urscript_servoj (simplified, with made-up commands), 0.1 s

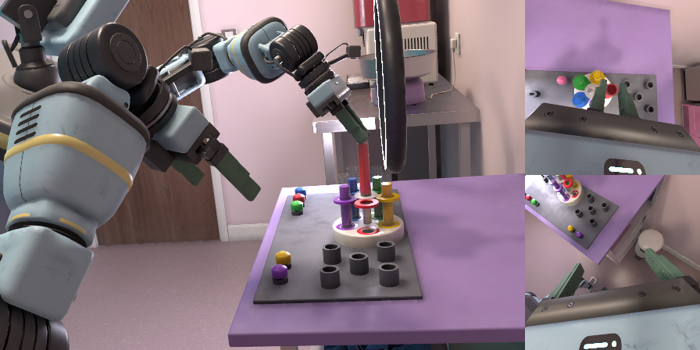R joints 98 44 -32 131 -91 99 27, 428 -153 278, 39 47 -79, 77 -64 0, 110. L joints 147 57 -109 108 -96 66 45, 587 289 229, 57 -9 -82, -14 -99 1, 21. Torso joints 404. Camera 641 -867 482, -21 94 -26, 98 19 -11
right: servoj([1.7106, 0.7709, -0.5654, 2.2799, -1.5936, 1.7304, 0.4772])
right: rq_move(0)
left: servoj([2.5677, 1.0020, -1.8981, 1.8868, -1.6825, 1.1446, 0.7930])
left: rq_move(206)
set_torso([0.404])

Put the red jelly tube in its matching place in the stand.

left: servoj([2.5576, 1.0020, -1.9006, 1.8901, -1.6937, 1.1358, 0.7992])
left: rq_move(217)
